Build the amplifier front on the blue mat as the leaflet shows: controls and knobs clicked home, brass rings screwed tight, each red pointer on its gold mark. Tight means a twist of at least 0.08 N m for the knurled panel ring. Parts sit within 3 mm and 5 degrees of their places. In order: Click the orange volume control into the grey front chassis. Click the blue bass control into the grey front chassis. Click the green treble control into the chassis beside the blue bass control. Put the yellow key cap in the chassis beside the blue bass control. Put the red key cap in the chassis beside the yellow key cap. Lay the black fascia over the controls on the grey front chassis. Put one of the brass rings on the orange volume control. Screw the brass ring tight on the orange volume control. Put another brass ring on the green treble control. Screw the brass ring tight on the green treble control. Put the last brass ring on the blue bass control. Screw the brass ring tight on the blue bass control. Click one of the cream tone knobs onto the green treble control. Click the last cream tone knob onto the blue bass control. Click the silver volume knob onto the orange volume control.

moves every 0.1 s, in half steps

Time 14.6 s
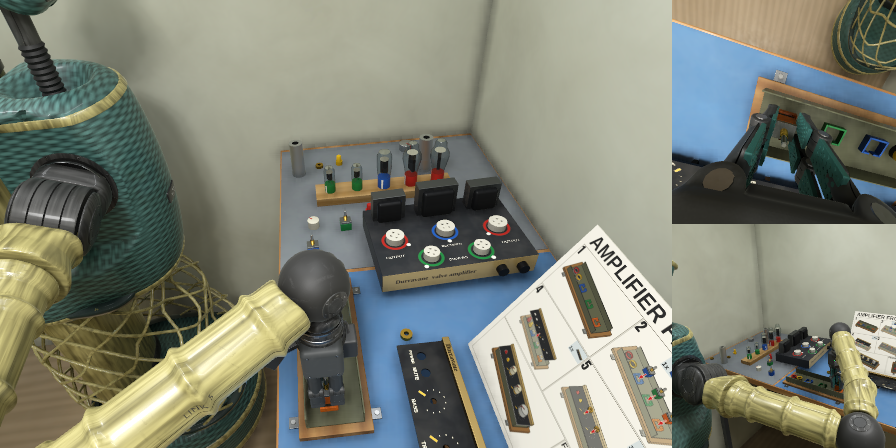C540 R488656338500600500491500600025e390621271

R500512503
R499510501
R499510501
hold
hold
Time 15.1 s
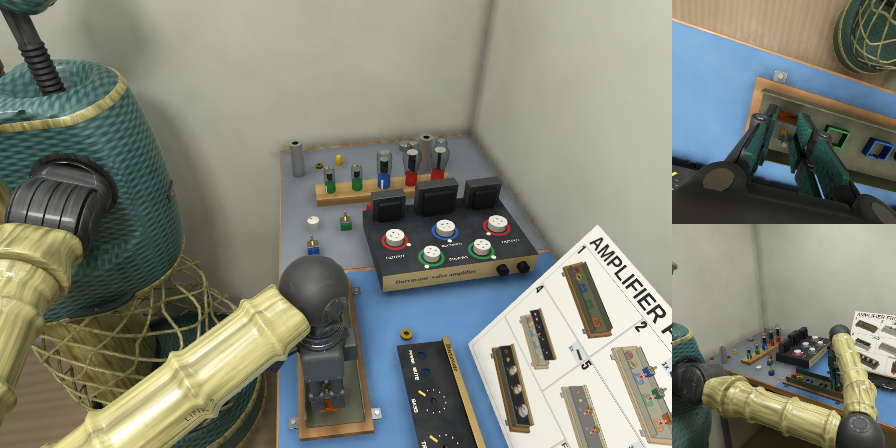C540 R488659338500600500491500600025e390621271

hold
hold
hold
R499502501
R499506501
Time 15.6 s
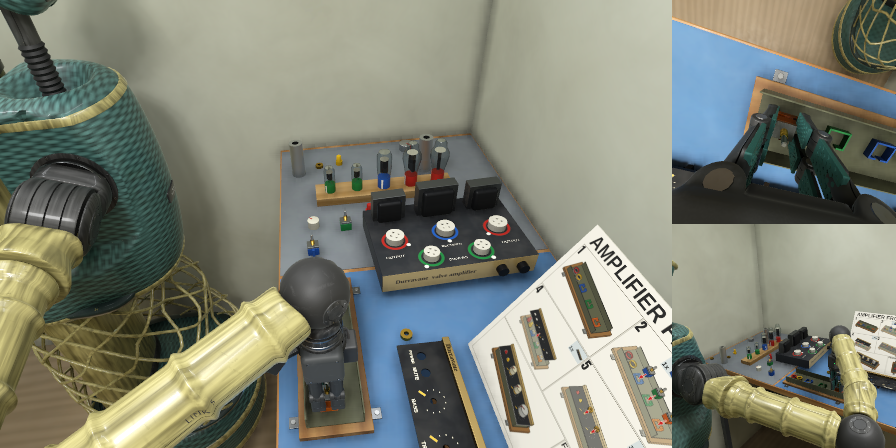C540 R488659337500600500491500600025e390622271

R499508501e497498497
R499510501e499496499
R499514501
R499518501
R497520500
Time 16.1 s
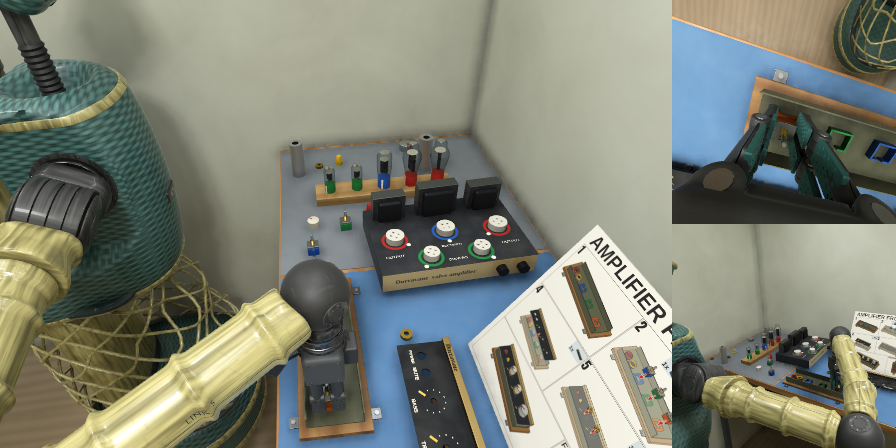C540 R488660337500600500491500600025e389621271

R497524500
R499526501
R499530501
R499532501
hold
R497534500
hold
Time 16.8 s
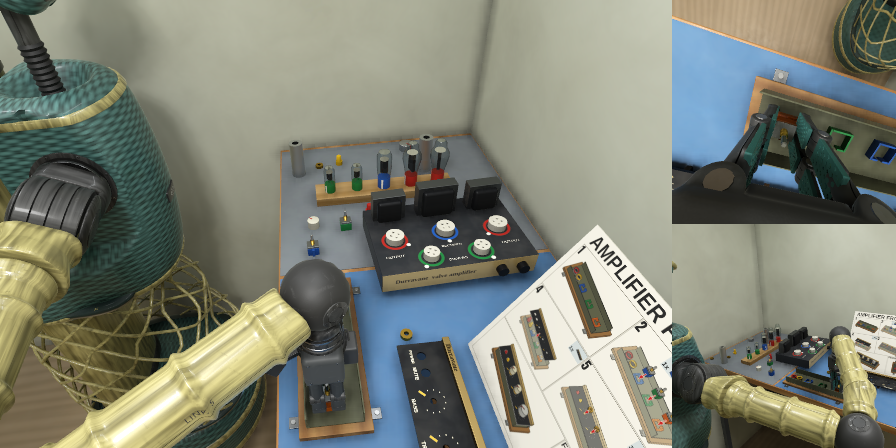C540 R488660337500600500491500600025e389621271

hold
R499528501
R499520501
R499512501
R499504501
R499500501
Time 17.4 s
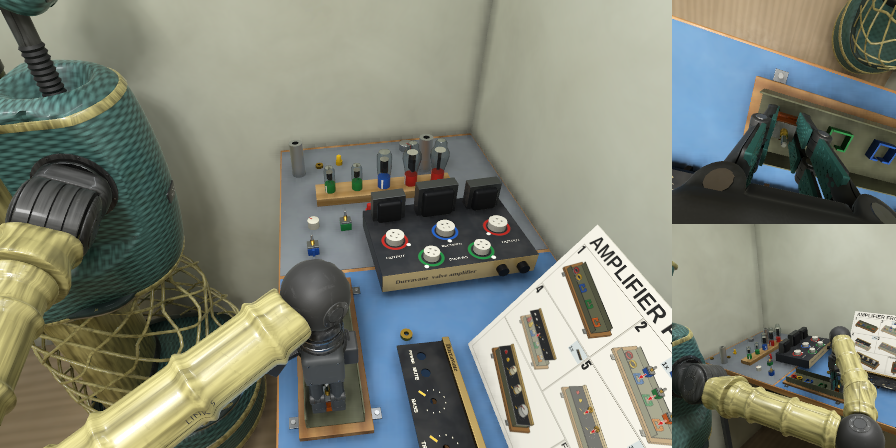C540 R488660337500600500491500600025e389621271

R499496501
hold
hold
R499496501500500500513
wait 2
R499498501
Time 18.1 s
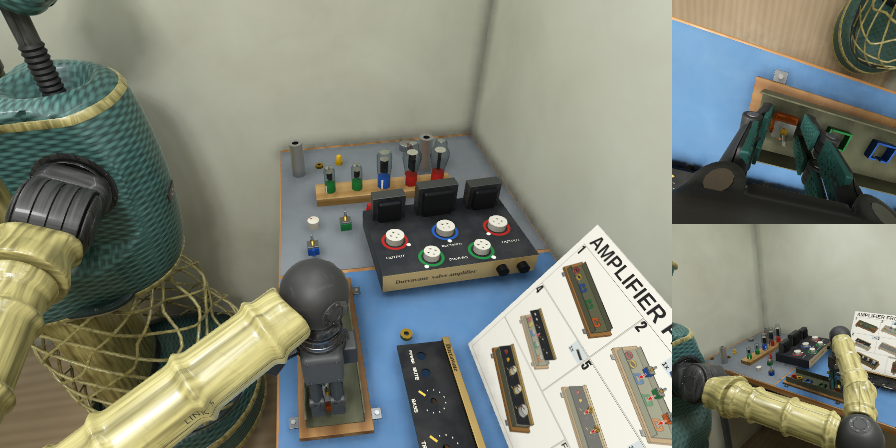C540 R488659337500600500491500600039e389621271

hold
hold
R499480501
R500460503500500500506
R499444513
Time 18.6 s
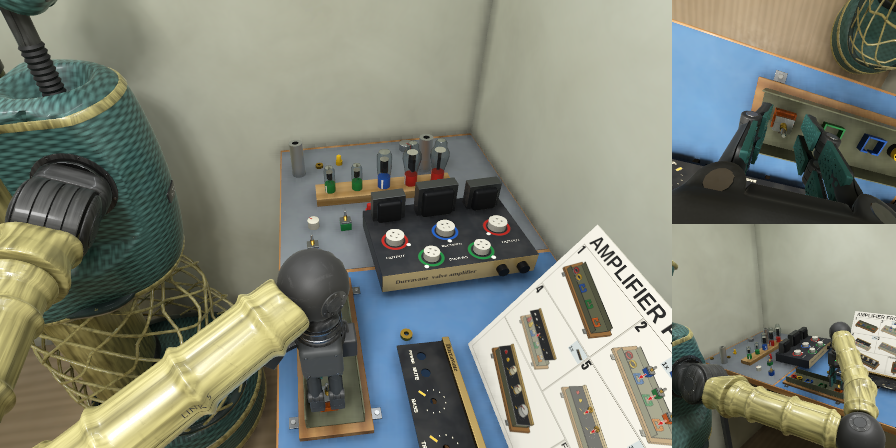C540 R488654338500600500491500600045e390620271

R498438526
R497450547500490500500
R493468568500480500500
R489484592500464500500
R488494613500446500500e556416523
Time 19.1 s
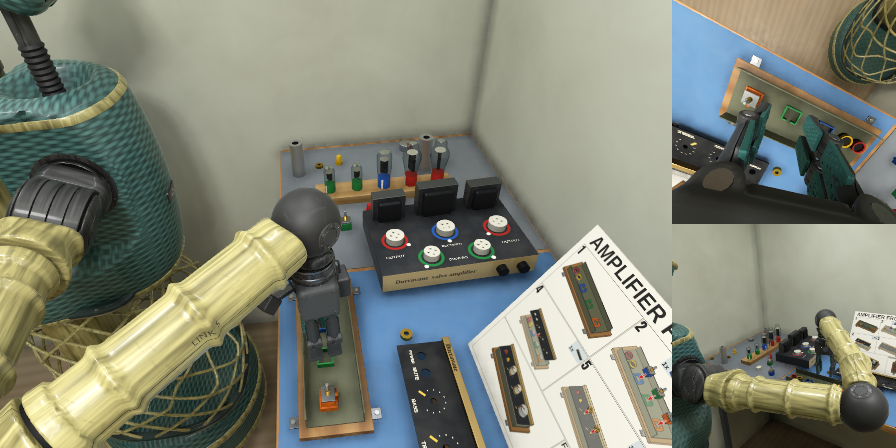C540 R486644356501600499470501595045e398604274

R489500622500434500500
R487502623501426501500
R487500623503422500500
R487500623503418500500
R487500623503418500500e582426562
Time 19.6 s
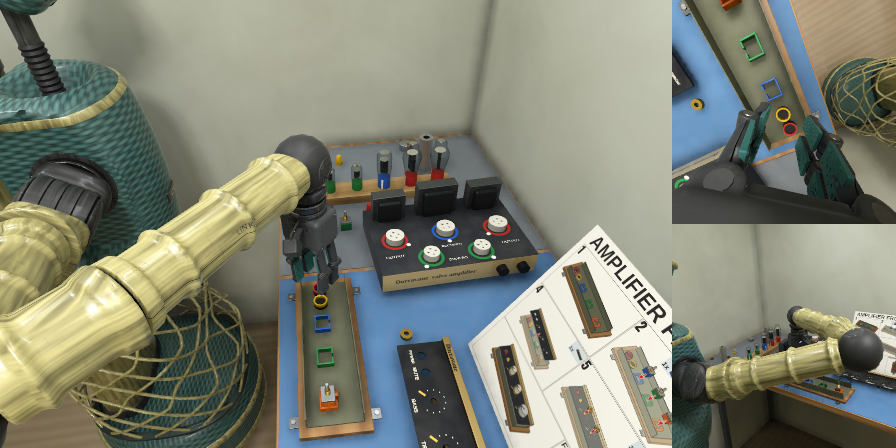C540 R483644389500600499414501551045e418577286

R487500623503420500500e585434570
R489500622503428500500e585440576
R489500616503436500500e582448579
R490504604503450500500e572458575
R491510591503464500500e564470569
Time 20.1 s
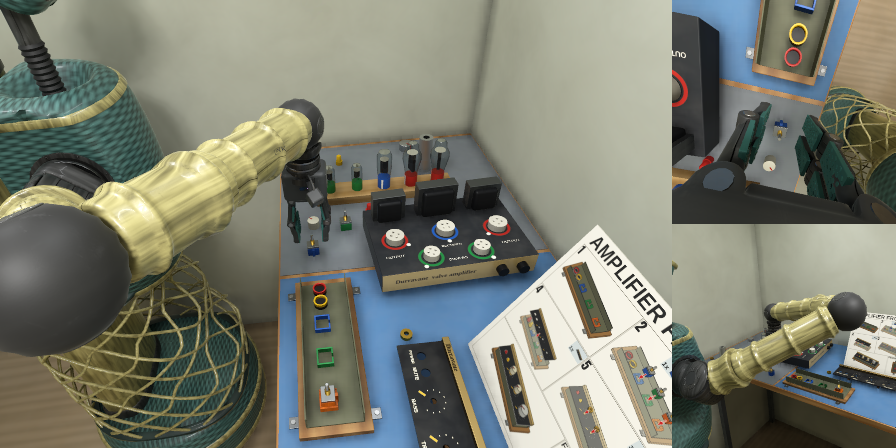C540 R479645420500600499400500495045e441560307

R493522565503480500500
R497530544503492500500
R498530523
R499522507
R500512500
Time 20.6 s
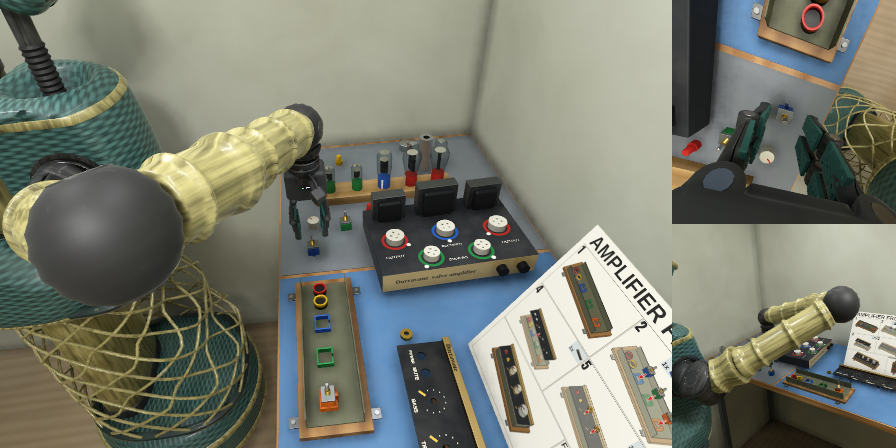C540 R479652428500600500401500489045e450558317

R500504500
hold
hold
hold
R500514500500498500500
R499532501500496500500
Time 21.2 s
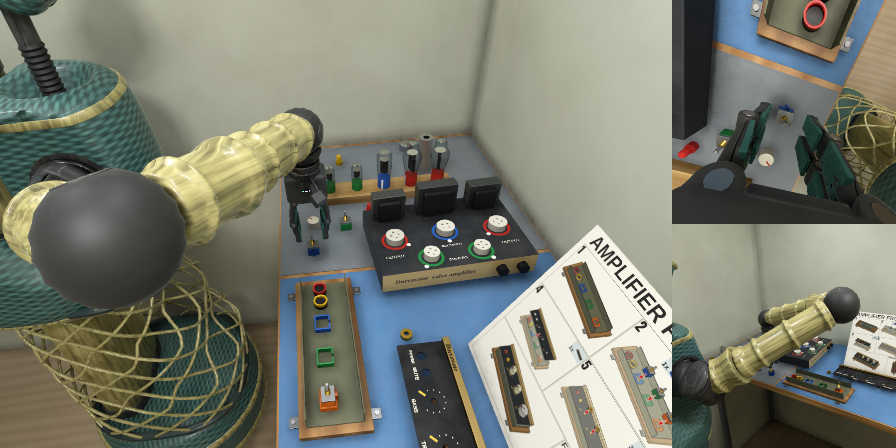C540 R479654428500600500401500488045e451559317

R499542501500496500500e518520504
R500544500500496500500e518522504
R500536500e514516505
R499524501e510510504
R499512501
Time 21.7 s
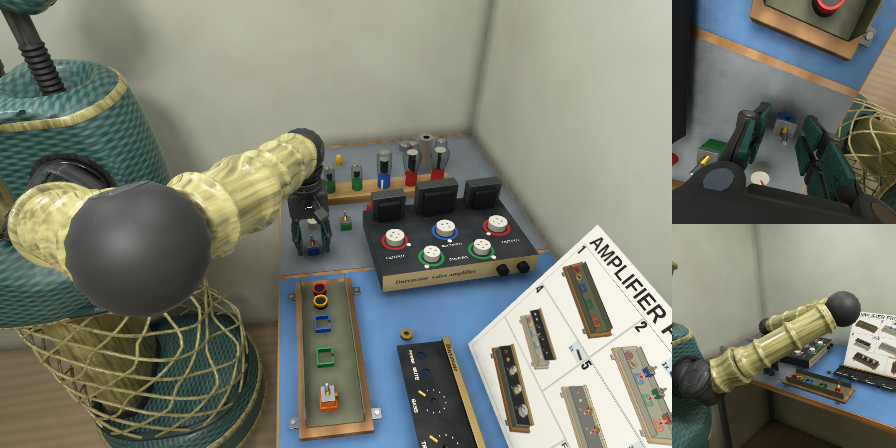C540 R479664428500600500401500486045e455563318

hold
hold
R500498500500500500460
R500500500500500500460
R500500500500500500460
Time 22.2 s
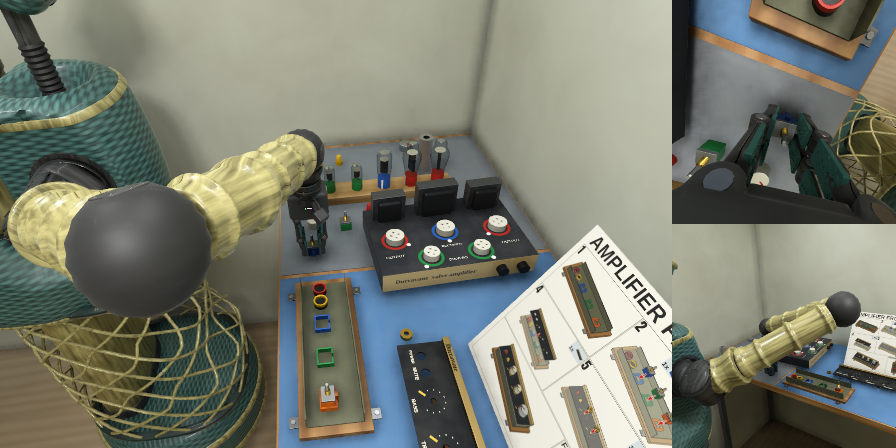C540 R479664428500600501401500486026e455563318

hold
hold
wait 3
R501480496
R501460487500496500500
R503450462499478499500e457506456
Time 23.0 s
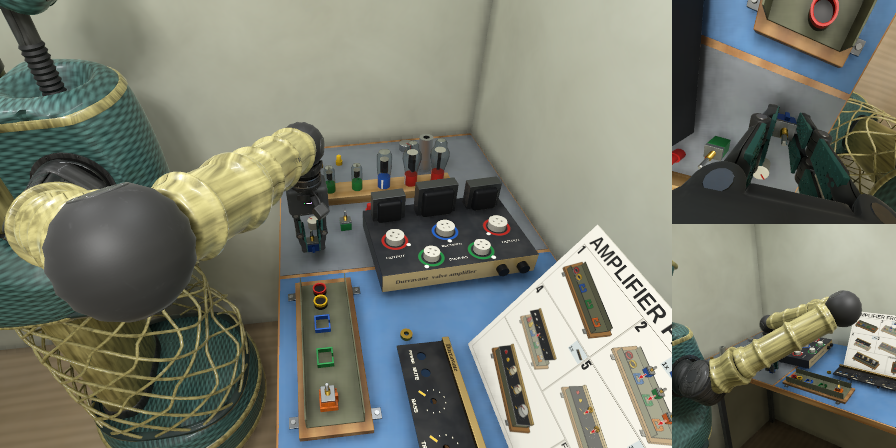C540 R479659427500600501401500485026e452562316

R508452436499456499500e442526433
R510462423500436500500e437538426
R510472423499422501500e445554428
R510478426499416501500e449564435
R508486428497416500500e449556443
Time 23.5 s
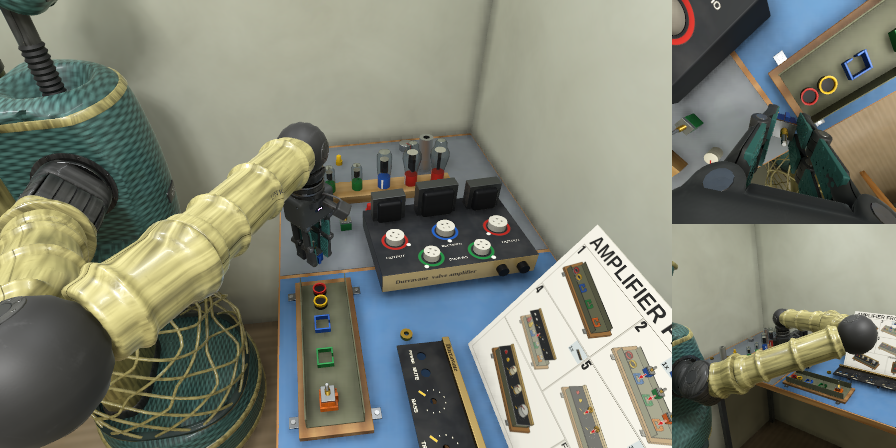C540 R482649405500600501434501425026e436575297

R508488428499416499500e448550450
R510490426499416499500e445548453
R510494423500420500500e444554455
R509500418499432501500
R511508416497446500500
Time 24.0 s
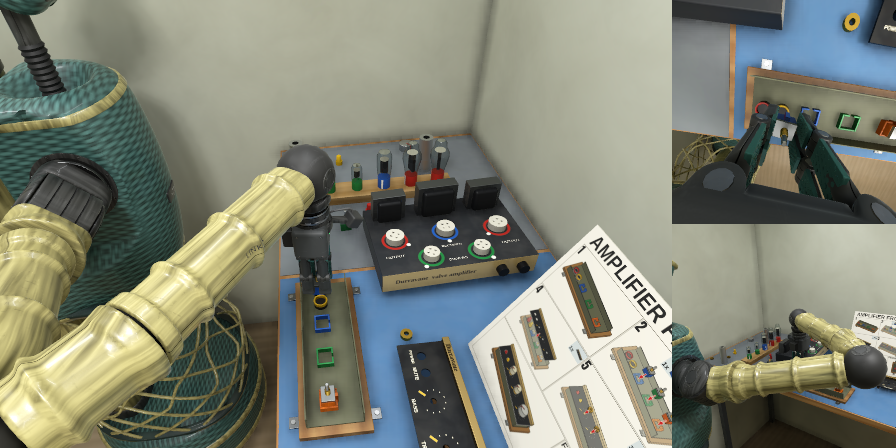C540 R484648383500600501500501400026e420590283

R507522435499470499500
R505530457
R504528479
R501520493
R500512500
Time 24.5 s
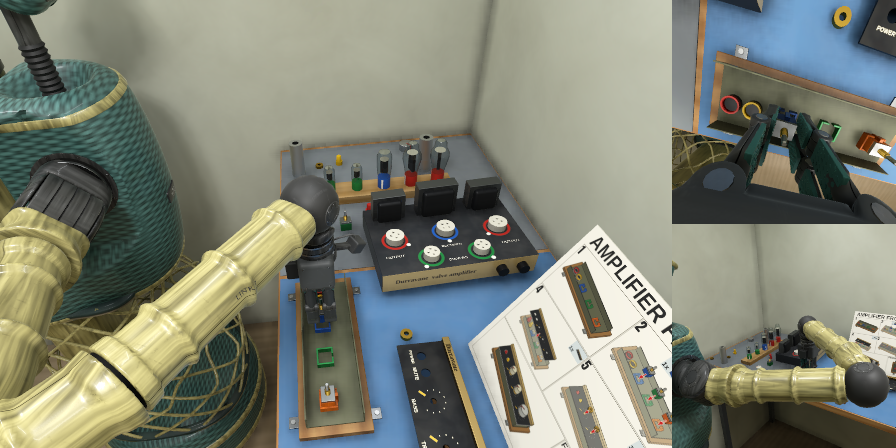C540 R485654375500600501509501400026e412598279

hold
hold
R499500501
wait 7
R500500503
hold
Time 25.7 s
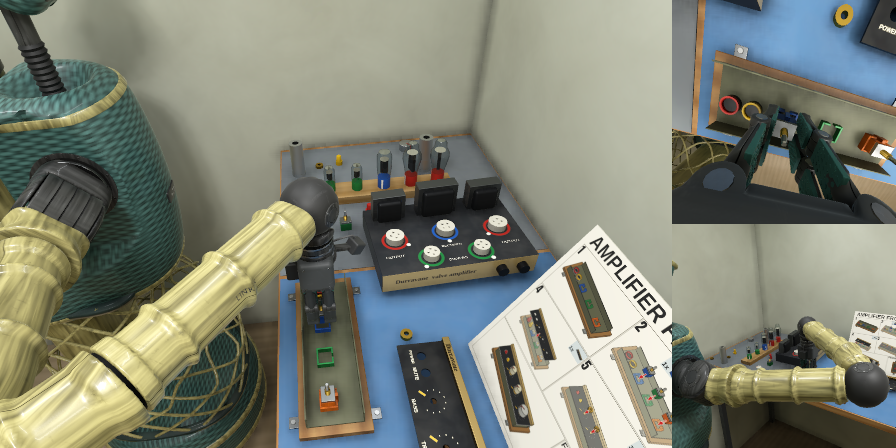C540 R485655375500600501509501400026e413598279

R500498503
hold
hold
R500500500
R499506499
R497510500500498500500
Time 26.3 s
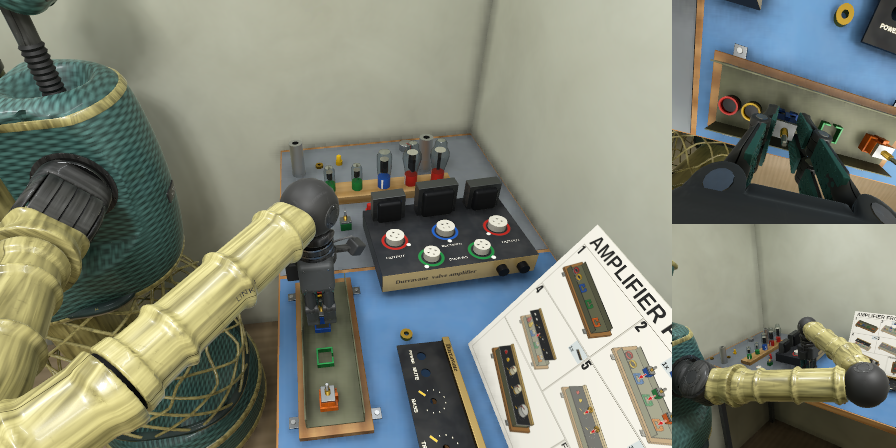C540 R485656375500600501509501400026e413598279

R497512500
R499512499
R500512500
R499510501
hold
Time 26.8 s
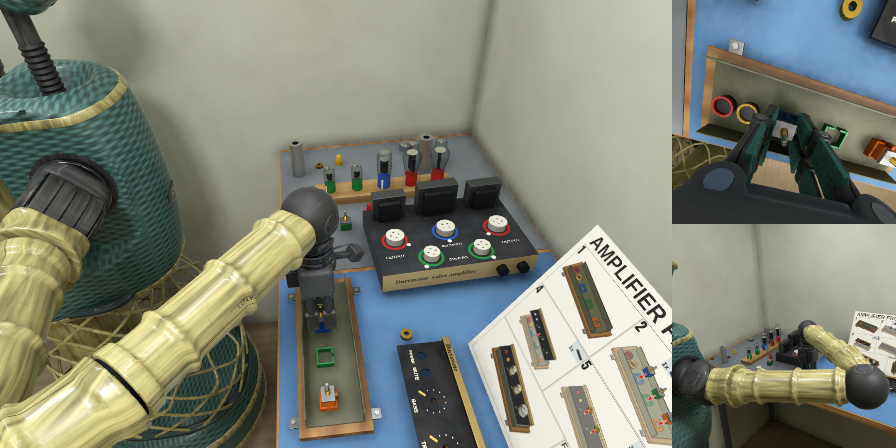C540 R485659375500600501510501400026e412599278

R499500501
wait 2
R499504501
R499508501
R499508501
R499512501
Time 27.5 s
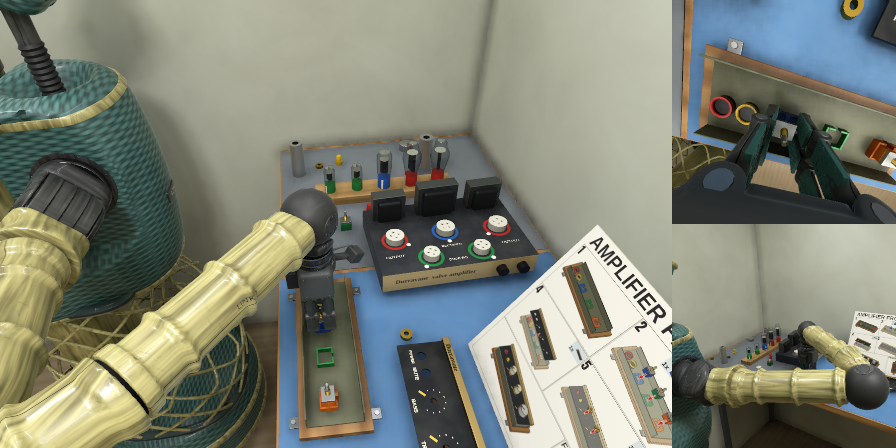C540 R485660375500600500510500400026e412599278

R499516501
R499520501
R499524501
R499526501
R499528501
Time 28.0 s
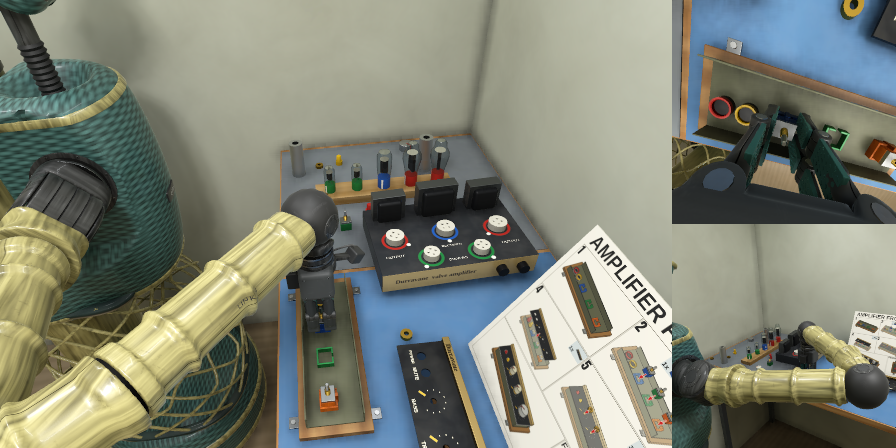C540 R485660375500600500509500400026e413599279

R499532501
R499534501
hold
R499536501
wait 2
R499528501
R499520501
R499510501
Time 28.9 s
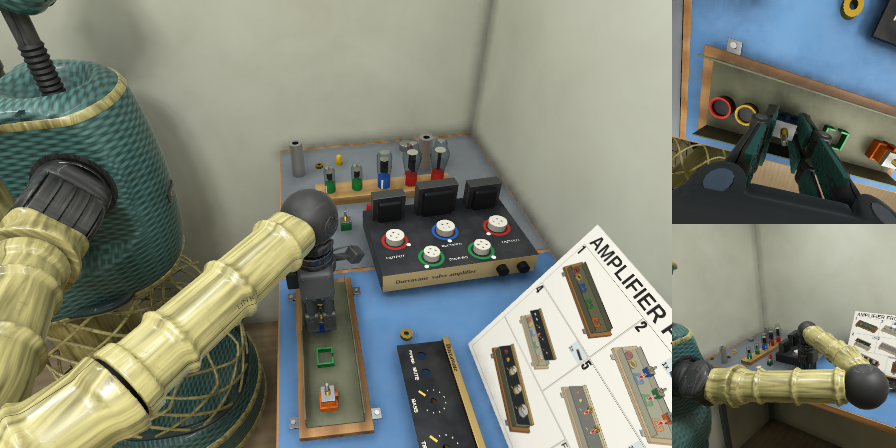C540 R485660375500600500510500400025e412599278

R499502501
R499498501
R499494501
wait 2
R499494501500500500513
hold
